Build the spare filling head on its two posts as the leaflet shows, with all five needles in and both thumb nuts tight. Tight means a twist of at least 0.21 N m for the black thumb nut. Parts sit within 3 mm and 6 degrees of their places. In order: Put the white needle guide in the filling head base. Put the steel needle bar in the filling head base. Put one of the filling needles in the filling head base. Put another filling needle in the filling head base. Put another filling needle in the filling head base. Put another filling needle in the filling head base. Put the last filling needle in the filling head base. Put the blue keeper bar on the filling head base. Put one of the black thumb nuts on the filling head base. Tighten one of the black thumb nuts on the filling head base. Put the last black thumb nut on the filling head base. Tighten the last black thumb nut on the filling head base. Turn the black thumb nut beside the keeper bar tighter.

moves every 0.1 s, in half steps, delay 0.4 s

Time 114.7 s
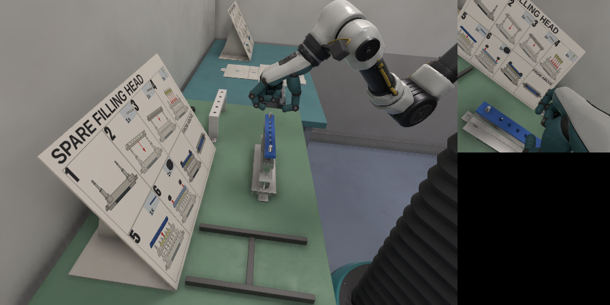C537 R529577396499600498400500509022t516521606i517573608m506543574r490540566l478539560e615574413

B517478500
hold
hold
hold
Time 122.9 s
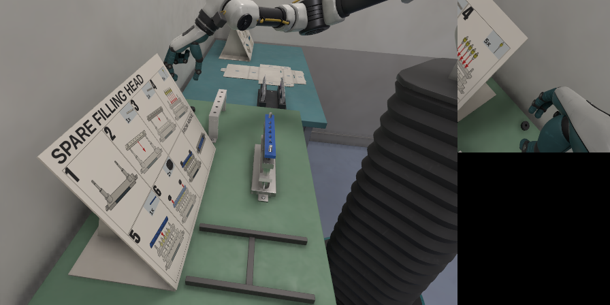C537 R471577446500600500401500487044t515518624i524576625m506576625r490540567l479539560e567539486

R489524509
R477544516
R468562521
R461578525
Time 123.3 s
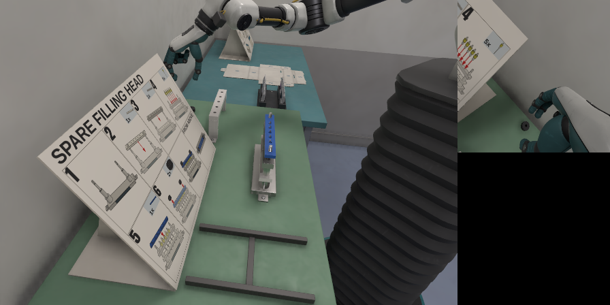C537 R471577446500600500401500487044t515518624i524576625m506576625r490540567l479539560e567539486

R459582526
R464580525
R473570520
R485556513
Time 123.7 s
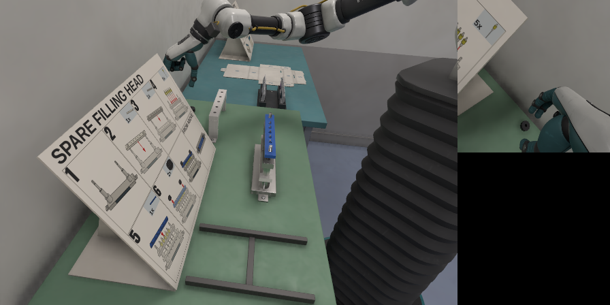C537 R466588450500600500401500487044t515518624i524576625m506576625r490540567l479539560e566548477

R494536505
R500516500
R503502500
R503496500
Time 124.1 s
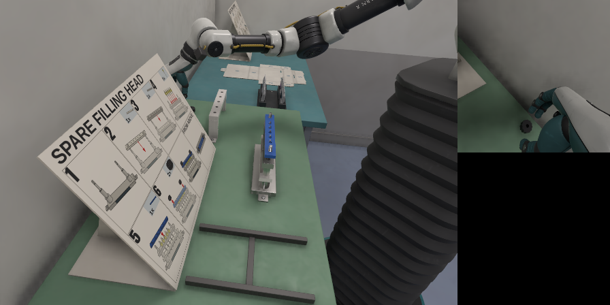C537 R459604454501600500401501486044t515518624i524576625m506576625r490540567l479539560e563552465

hold
hold
hold
R495504504
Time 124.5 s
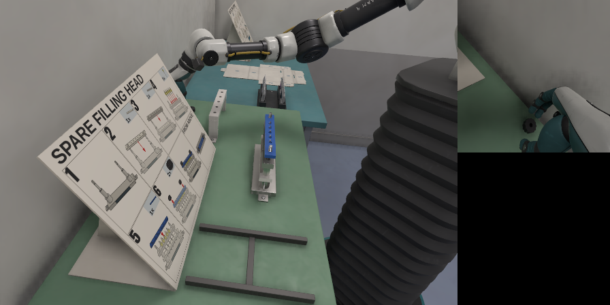C537 R458607455500600500401500487044t515518624i524576625m506576625r490540567l479539560e562553464

R485514510
R480524514
R480530514
R489530509
R497524503
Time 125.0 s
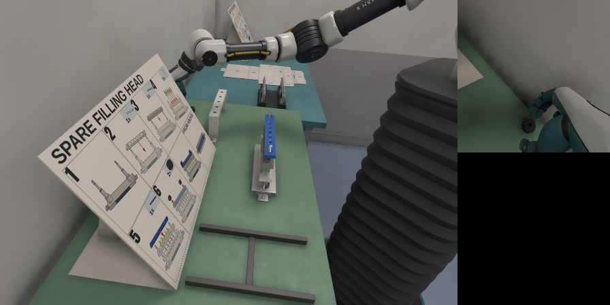C537 R456609456500600500401500487044t515518624i524576625m506576625r490540567l479539560e561552461

Rm499505501
R500504500m499506501
Rm499506501
Rm499507500
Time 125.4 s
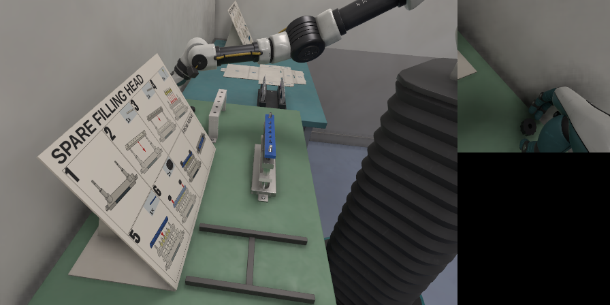C537 R454615458499600500401499486042t515518624i524576625m507572625r490540567l479539560e555549454

Rm499507500
Rt500505500i500496500m500496500
hold
Rt500505500i500496500m500495500
Rt500504500i500496500m500495500
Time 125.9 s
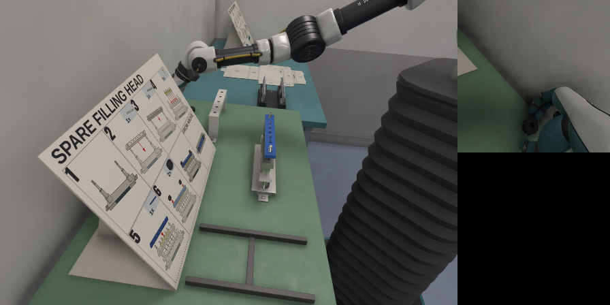C537 R454616458498600500401499486042t515517624i524576625m506573625r490540567l479539560e555549453

Rt500504500i500496500m500495500
Rt500504500i500496500m500495500
Rt500505500i500496500m500495500
R506494498t499500500i500496500m499500500
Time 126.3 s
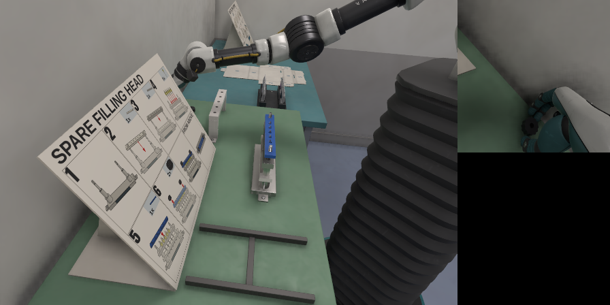C537 R453617458499600500401499486031t515523624i523571625m507567625r490540567l479539560e555549453

Ri500496500m500500499
Ri500496500
Rt501507499i500500499m500497499r500500499l500500499
Rt502513497i500498499m500495498r500500497l500500498
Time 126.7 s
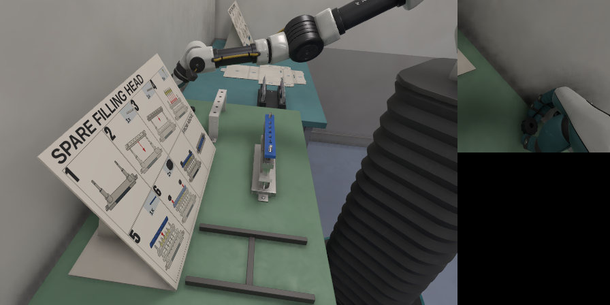C537 R453616458500600500401500487025t515525625i524567625m506564626r490540567l479539560e555549453

Rt502517496i499496499m499493498l501500497
Ri499493499m499492498r500500497
R504484499i499493498m500492497r500500497l501501497
R504468499r500500497
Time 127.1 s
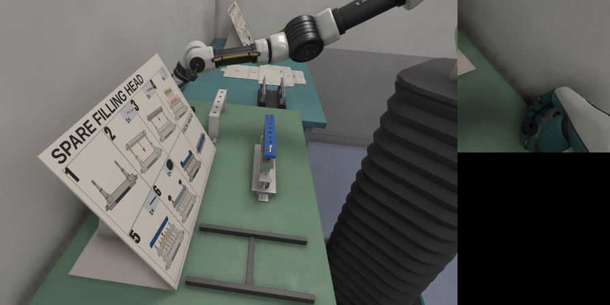C537 R453616458500600500401500487024t515526625i524566625m506564625r490540565l478539559e555549453

R506442501t500514496r500500497l501500498
R506418501r500500497l500500498
R503398500
R503390497r500501497l500500498
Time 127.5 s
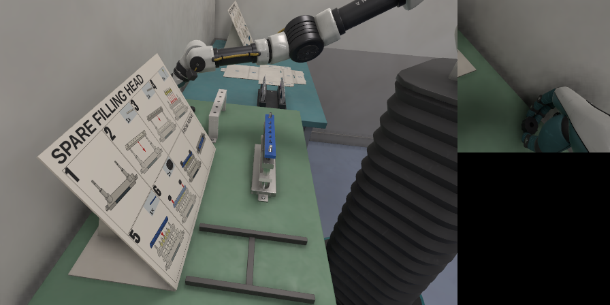C537 R453614458500600500401500487022t516527624i524565625m506563625r490540562l479540556e555549454

R508390494499498498500
R514392486499494498500l500501498
R524396469499488498500
R538408452500482500500r500501499
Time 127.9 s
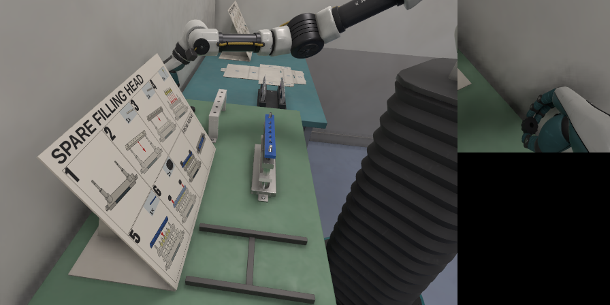C537 R453596458499600500401500487022t515527624i524565625m507563625r490540559l479540553e558547463

R553424435500478500500
R564442423499472498500m499492497r499501499l500501499
R569458411499468498500
R568472407499466498500
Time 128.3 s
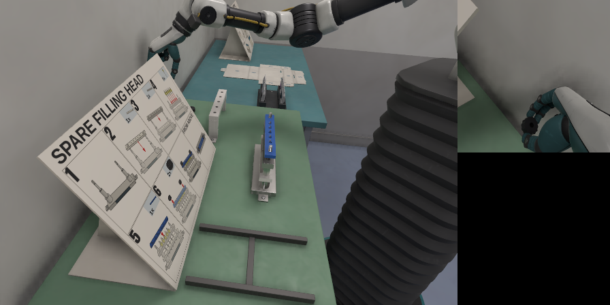C537 R457577452500600500402500480022t515527624i524565625m507563625r490541557l478541552e559542472

R566478401499464498500
R563480398497464497500
R555478394499462498500
R547478391499462498500
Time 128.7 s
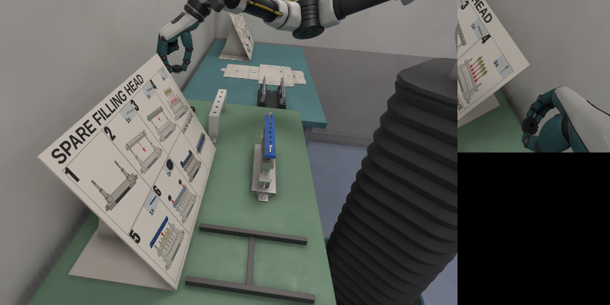C537 R469568436500600501408500460022t515527624i524565625m506563625r490542556l478541551e562540479

R537478385499460498500
R529478385499460498500
R520480384500460500500
R518482384500460500500
